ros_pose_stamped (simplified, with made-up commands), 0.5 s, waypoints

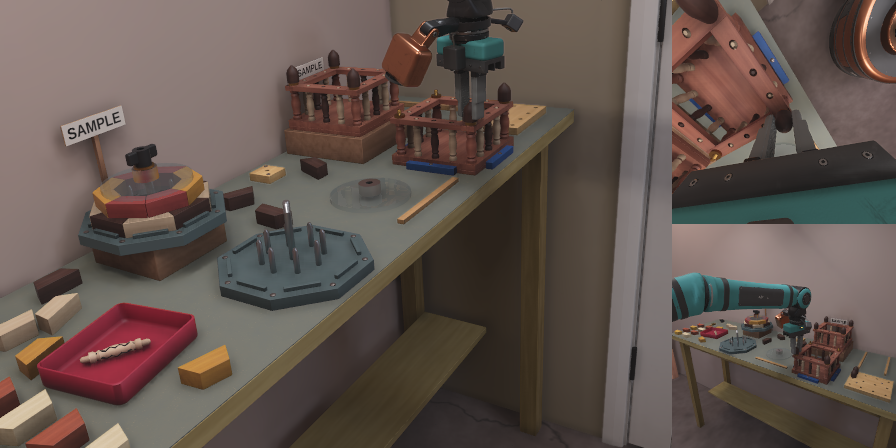R 691 34 972, 0 0 -100, -100 7 0, 23. Camera -127 950 1324, 73 -54 -41, -63 -77 -9
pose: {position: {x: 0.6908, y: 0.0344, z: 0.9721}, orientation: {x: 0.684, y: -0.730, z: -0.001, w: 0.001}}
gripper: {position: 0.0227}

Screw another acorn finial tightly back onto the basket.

pose: {position: {x: 0.6911, y: 0.0349, z: 0.9718}, orientation: {x: 0.137, y: -0.991, z: 0.002, w: -0.001}}
gripper: {position: 0.0001}
